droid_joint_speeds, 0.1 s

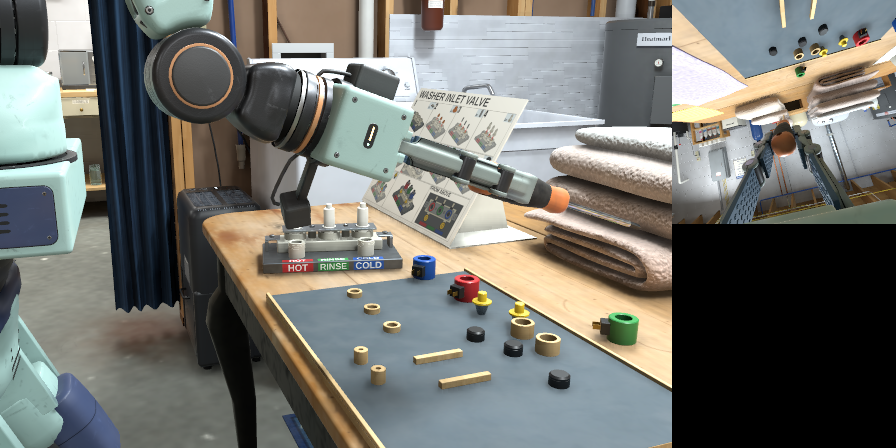R joints 73 34 20 138 118 57 3, 472 -242 1000, 94 5 -34, -5 100 0, 32. Torso joints 374. Camera 160 -765 1112, 28 93 -25, 96 -29 0

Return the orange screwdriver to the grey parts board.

[0.19, 1.00, -0.28, -0.48, -0.44, 0.58, -0.41, 1.00, -0.001]
